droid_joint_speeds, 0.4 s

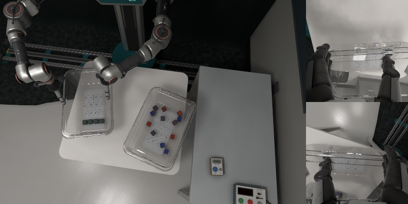R joints 91 40 -100 63 -83 81 5, 661 -314 903, -1 3 -100, -95 -30 0, 126, tips 0 -77 144, 23 74 147, 0 74 147, -23 75 146. L joints 81 3 -81 55 -100 90 52, 617 -41 903, 0 -5 -100, 100 0 0, 126, tips 0 76 145, 23 -74 147, 0 -74 146, -23 -75 147. Torso joints 664. Base. Camera 1111 237 2010, -34 -1 -94, -4 100 0

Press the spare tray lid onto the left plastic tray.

[0.31, 0.06, -0.03, -0.02, 0.12, 0.27, -0.08, 0.00, 0.000, 0.000, 0.000, 0.000, 0.000, 0.000, 0.000, 0.000, 0.000, 0.000, 0.008, -0.003, 0.24, 0.13, 0.11, 0.20, 0.15, 0.26, 0.07, 0.00, 0.000, 0.002, -0.002, 0.000, 0.000, 0.000, 0.000, -0.003, 0.001, 0.000, -0.002, -0.002, 0.002, 0.000, 0.000, 0.000]
